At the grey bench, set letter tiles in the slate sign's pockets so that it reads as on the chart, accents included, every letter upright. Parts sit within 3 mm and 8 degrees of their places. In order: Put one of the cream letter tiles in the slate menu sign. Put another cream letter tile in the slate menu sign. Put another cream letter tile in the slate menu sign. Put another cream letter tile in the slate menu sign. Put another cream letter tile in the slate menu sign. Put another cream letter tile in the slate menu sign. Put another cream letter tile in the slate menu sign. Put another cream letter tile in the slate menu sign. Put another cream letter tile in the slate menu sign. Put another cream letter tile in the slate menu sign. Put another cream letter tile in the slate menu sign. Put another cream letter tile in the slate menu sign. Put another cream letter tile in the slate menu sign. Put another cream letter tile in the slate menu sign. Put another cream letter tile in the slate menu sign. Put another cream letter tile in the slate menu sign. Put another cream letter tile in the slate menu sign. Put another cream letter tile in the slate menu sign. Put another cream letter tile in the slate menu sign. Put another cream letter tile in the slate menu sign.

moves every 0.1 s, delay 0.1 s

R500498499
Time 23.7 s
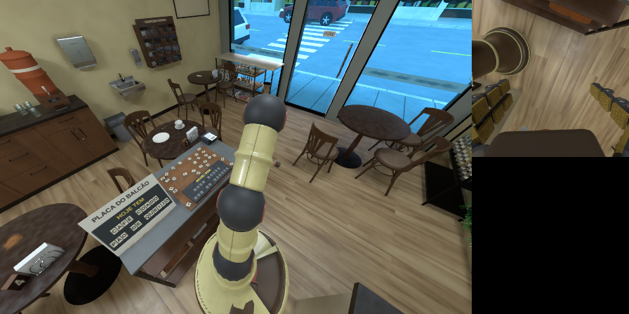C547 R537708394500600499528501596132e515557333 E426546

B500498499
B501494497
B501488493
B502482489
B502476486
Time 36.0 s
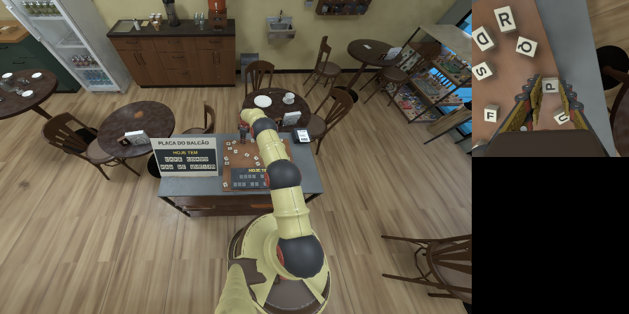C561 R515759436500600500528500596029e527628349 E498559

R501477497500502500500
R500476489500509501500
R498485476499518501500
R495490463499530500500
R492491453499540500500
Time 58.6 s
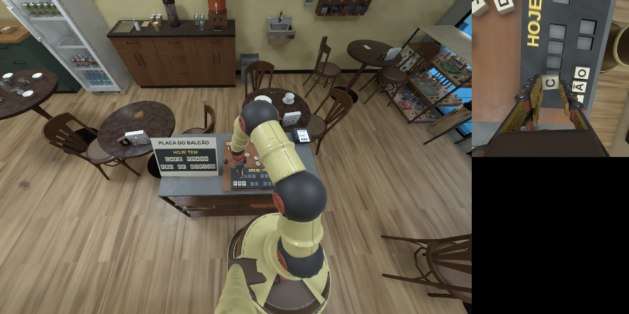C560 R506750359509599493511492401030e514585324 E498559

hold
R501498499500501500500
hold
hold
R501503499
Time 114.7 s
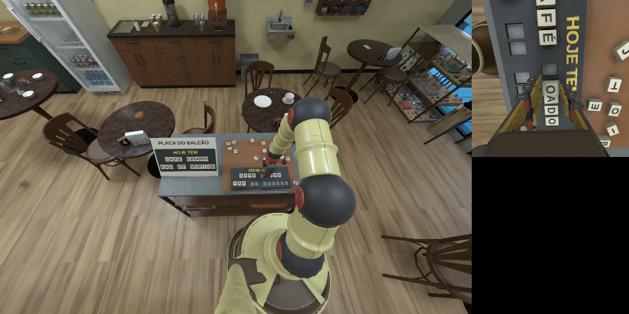C560 R551751358500600500499500600029e548582324 E498559

R500498499
R500500499
R500505499
R500509499
R500510499
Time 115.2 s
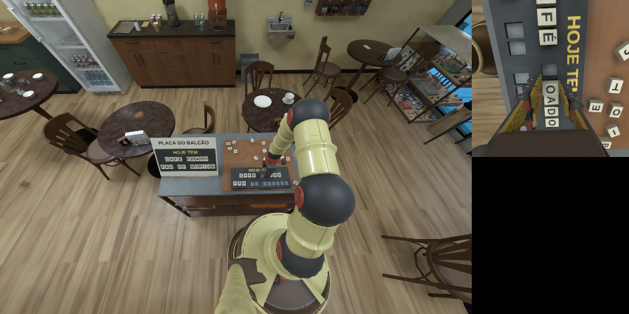C560 R550753358500600500499500600029e548583324 E498559

R501508498
hold
hold
hold
R500499500500500500510
R500499500500500500506
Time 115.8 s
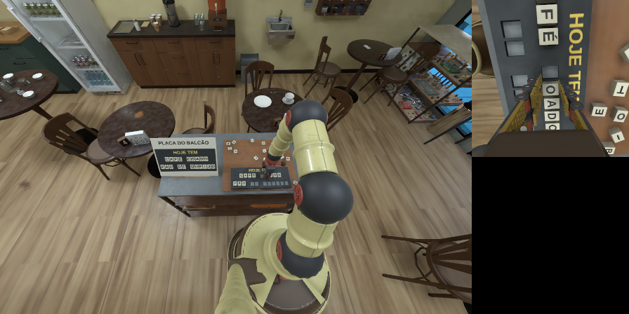C560 R550756358500600500499500600029e548586326 E498559

hold
hold
hold
hold
R501497499
R501489499
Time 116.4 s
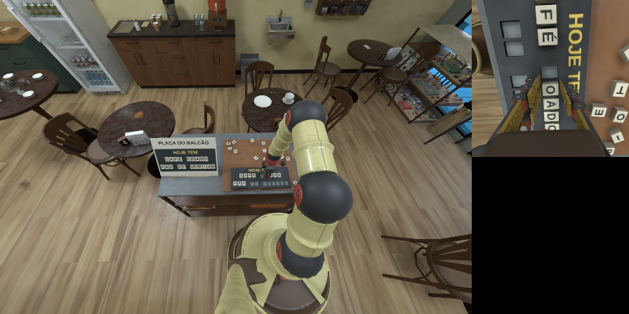C560 R550756358500600500499500600035e548587326 E498559

R501481500
R504481509
R507487519500499500504
R512491536500498500500
R515493548500498500500
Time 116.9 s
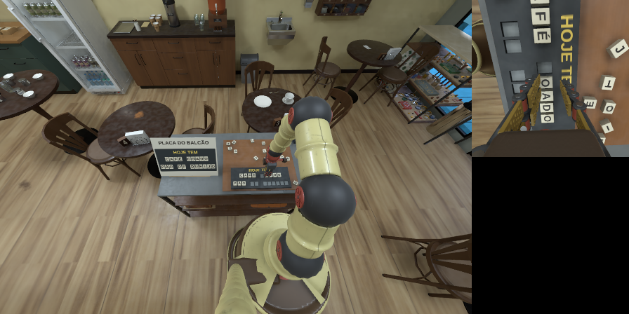C560 R552749363500600500499500600036e549582325 E498559

R518495555500498500500
R518496557500497500500
R519497558
R519498558501498500500
R518499558501497500500
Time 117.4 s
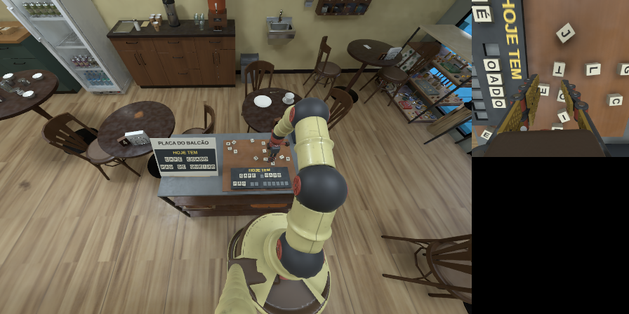C560 R561748391500600499494501600040e554591333 E498559

R518500558501497500500
R517502554501498500500
R515504548502498500500
R511506536
R507506523
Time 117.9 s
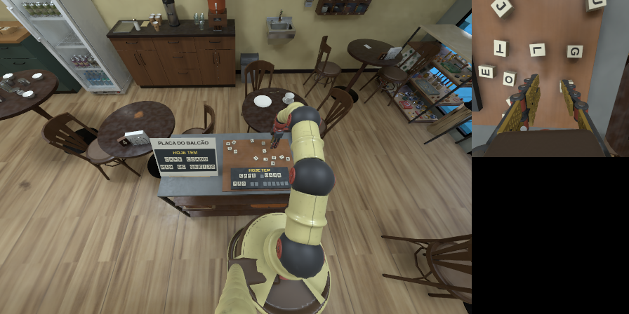C561 R570749420499600499490501599040e558609343 E498559

R503503510
R501500502
hold
hold
R500506499500499499500
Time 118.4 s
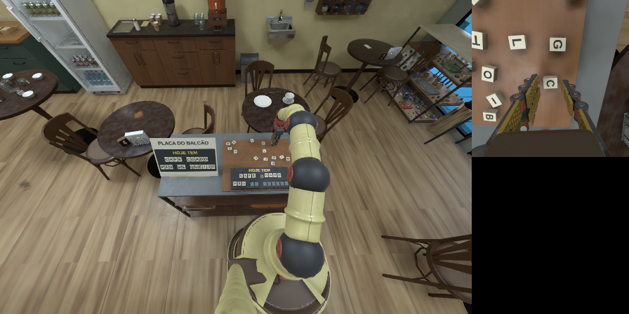C561 R573751427499600500489500599040e560615345 E498559

R499513499
R499517499
R500513499501500500487
R500506498
R500500498
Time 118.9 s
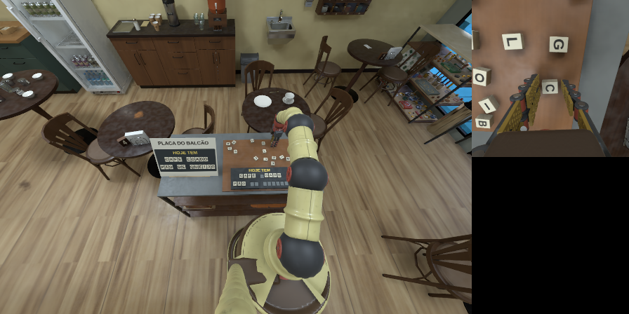C561 R573758427500600500488500599040e559621346 E498559

hold
hold
hold
hold
hold
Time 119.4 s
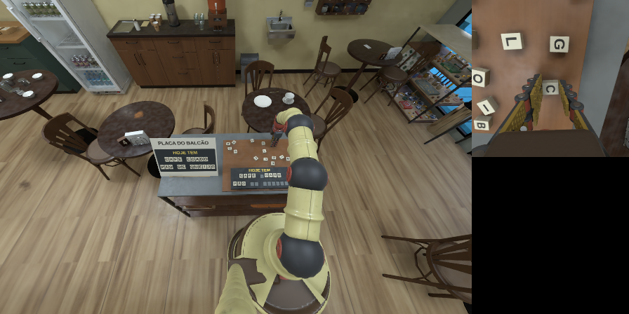C561 R573758427500600500489500599030e559621346 E498559

R500497498500500500496
R500487498
R499477497
R495476489
R490483476499501500500
R485489462499502500500
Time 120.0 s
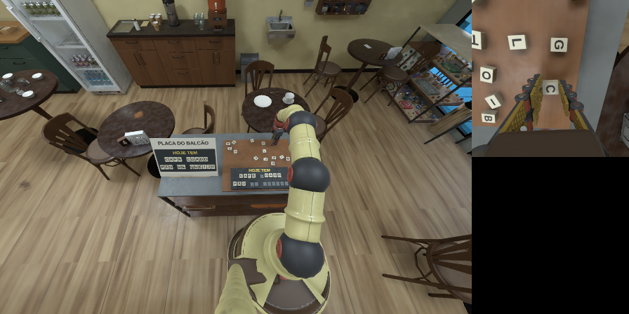C561 R572752425500600501489499599029e559614344 E498559

R481490452500502500500
R477493444500502500500
R476493440499503501500
R475496439498503501500
R476497439
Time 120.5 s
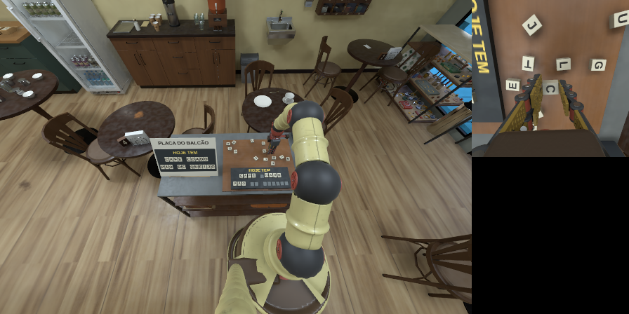C561 R561748400500600501493499600029e554595335 E498559

R476499439499502500500
R476500440499503500500
R478501443499503501500
R480503450499502501500
R486505462
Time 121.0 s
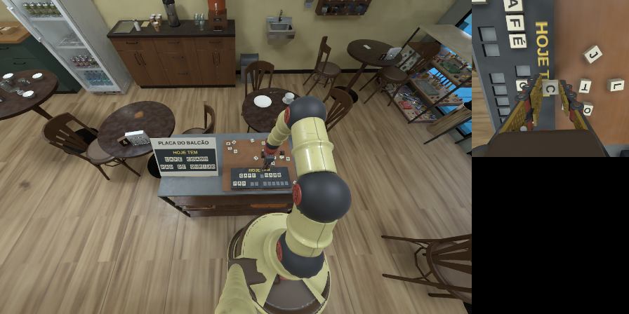C560 R548748370500600501497499600029e546583325 E498559

R491507474499501500500
R496504487
hold
hold
hold
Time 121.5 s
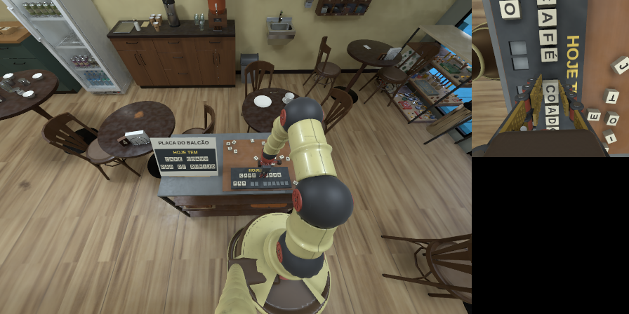C560 R543751358500600500499500600029e543582323 E498559

hold
hold
R501499499
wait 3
R501502499
R501507498
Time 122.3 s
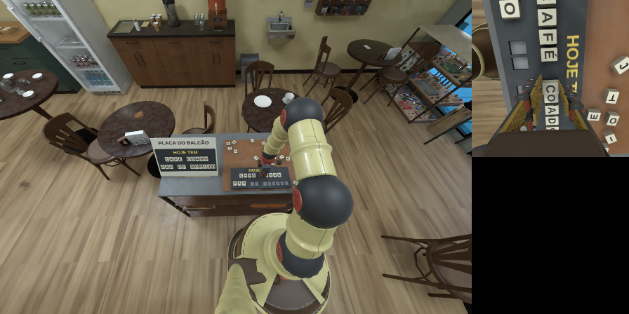C560 R543751358500600500499500600029e543582323 E498559

R501510498
R501509499
R501505500
R501502499
hold
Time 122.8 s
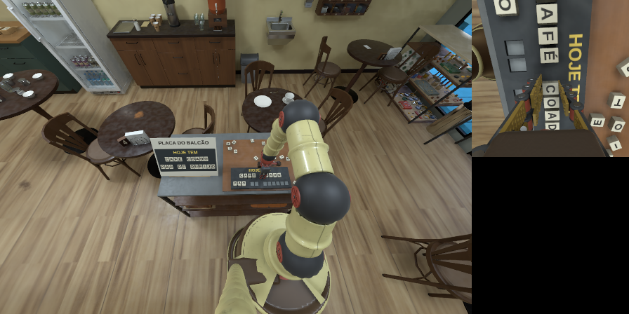C560 R543756358500600500499500600029e543586325 E498559

hold
R501498499500500500510
R501498499500500500506
hold
hold
hold
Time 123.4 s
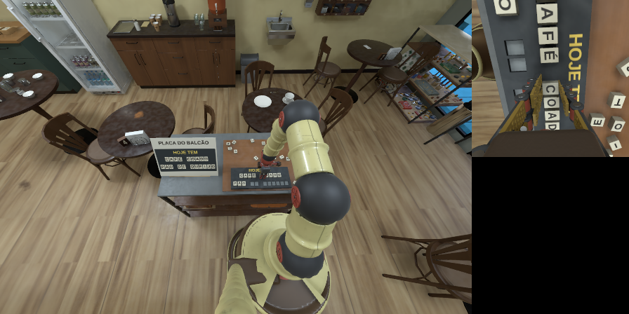C560 R543755358500600500499500600031e543586325 E498559

hold
R501494499
R501485499
R507480498500502501500
R517483495500505501500
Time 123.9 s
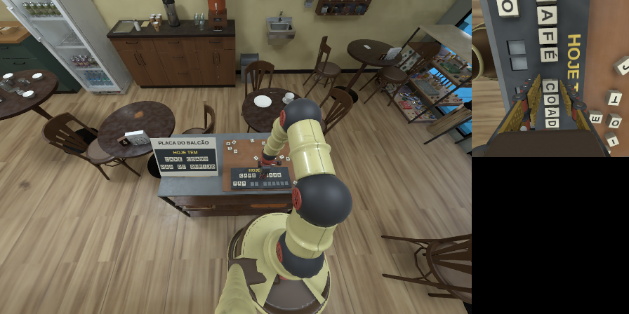C560 R544752358500600500499500600036e543584324 E498559

R532489492500509500497
R546493489500513500500
R556495486499516500500
R561496485499518500500
R564498485500518499500
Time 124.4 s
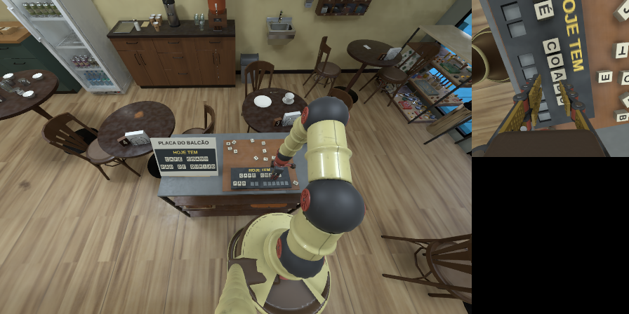C560 R565747353499600500521500598033e556579320 E499559

R564500484500518499500
R561502484500518499500
R557503486500517499500
R547505488499514499500
R533508491499510499500
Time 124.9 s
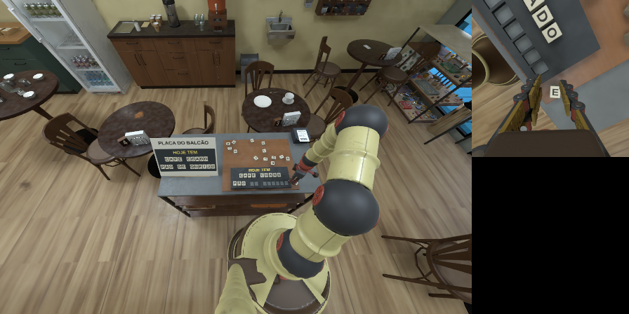C560 R595749345498600501551500586032e578580314 E499559

R519507495500506498500
hold
R500499499
hold
hold
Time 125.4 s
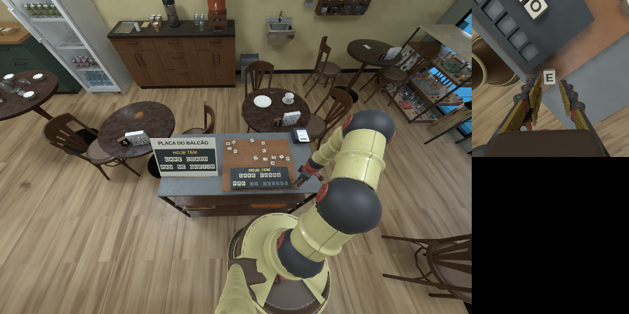C560 R602751343499600500557500582033e584583313 E498559

hold
hold
hold
hold
R498506499
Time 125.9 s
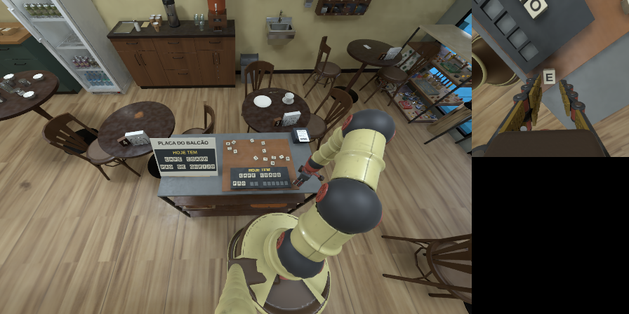C560 R602752343500600500557500582033e584583313 E498559

R497513499
R498516499
R499513499500500500488
R499507499
hold
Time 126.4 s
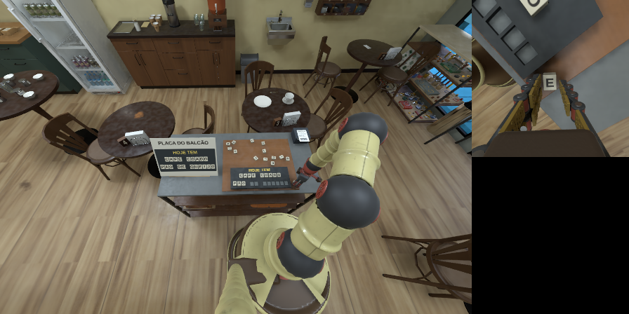C560 R602759343499600500557501582033e586589315 E498559

hold
hold
hold
R500497499
R500487499500500500496
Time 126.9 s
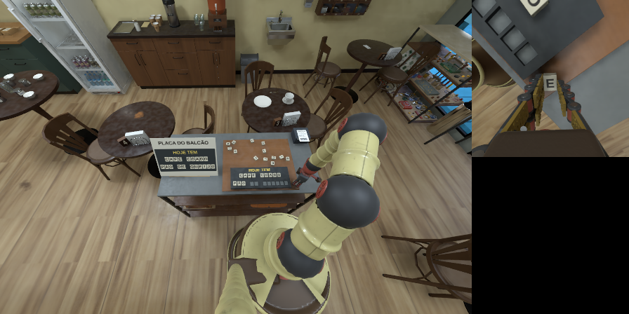C560 R602759343500600500557500582024e586589316 E498559

R498477499500501500500
R489476499500504500500
R476484497499508500500
R462490498500514500500
R452492498500519500500
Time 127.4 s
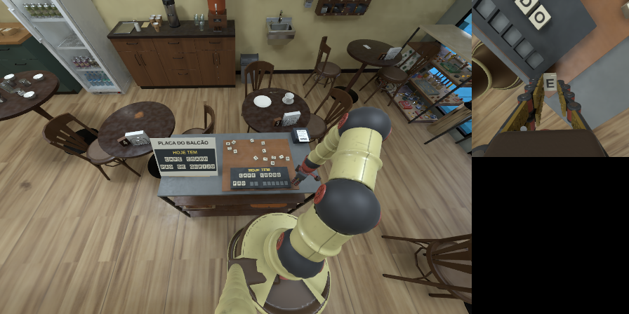C560 R596750343500600500564500577023e581582314 E498559

R445493498500521500500
R441494497500522501500
R439495496500524501500
R439497496500524501500
R440498497500524502500
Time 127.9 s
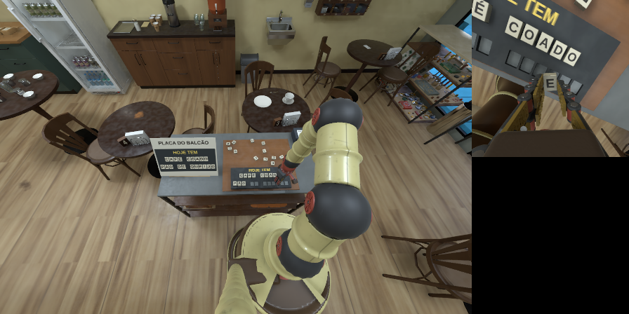C560 R567747343501600500589499545023e562577316 E498559

R441500497500523502500
R444501497500522502500
R450503497500520501500
R462505497500515501500
R475507498500510501500
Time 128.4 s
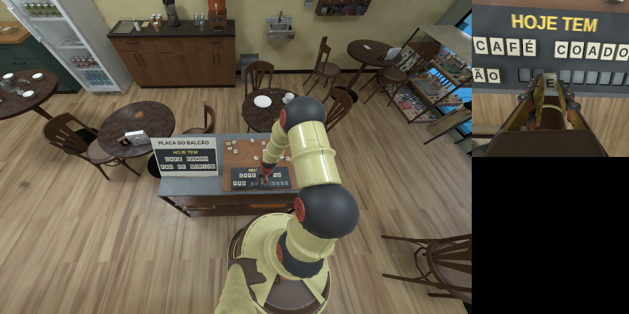C560 R539749342501600500600499507023e541577318 E498559

R489505498
R498501499500502501500
hold
hold
hold
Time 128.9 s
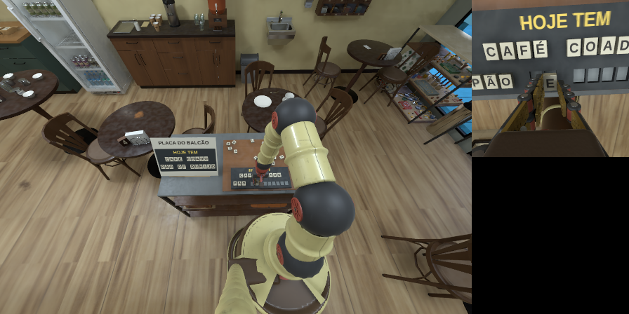C560 R534751342500600499600500500023e536579319 E498559

hold
R501503499
R501508500
R501511499
R501510499
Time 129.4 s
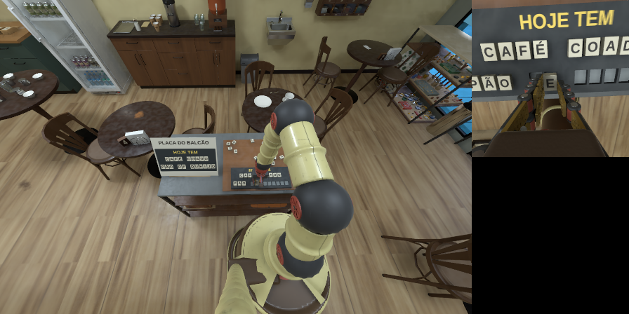C560 R534753343500600499600500501023e536581320 E498559

R501505499
hold
hold
hold
R500499499501500501510
